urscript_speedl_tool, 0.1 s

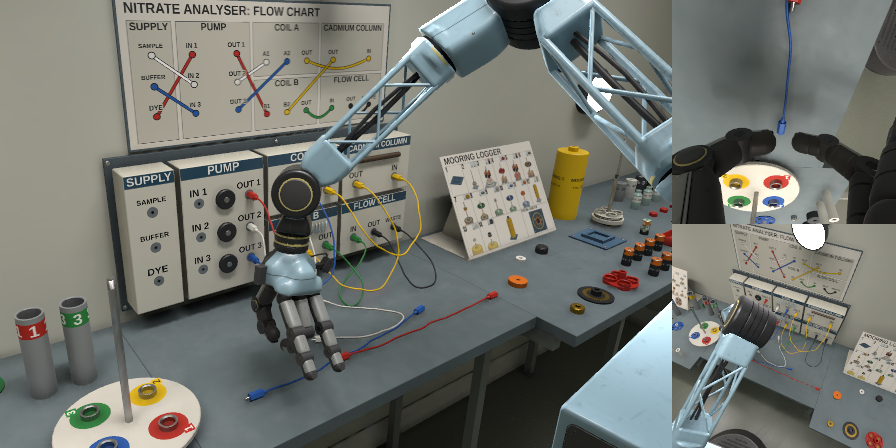R -82 560 834, -10 98 -15, 65 -5 -76, 16, tips 0 -21 158, 30 123 159, 0 18 160, -30 125 157. Base. Camera 652, 1 37 93, 100 -3 0

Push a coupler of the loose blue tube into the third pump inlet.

speedl(in_tool([-0.045, 0.008, 0.089, -0.03, 0.00, -0.03]), a=5)
rq_move(229)
set_thumb([0.000, 0.000, 0.000])
set_index([0.000, 0.000, 0.000])
set_middle([0.000, 0.000, 0.000])
set_ring([0.000, 0.000, 0.000])
set_base([0.000, 0.000, 0.00])
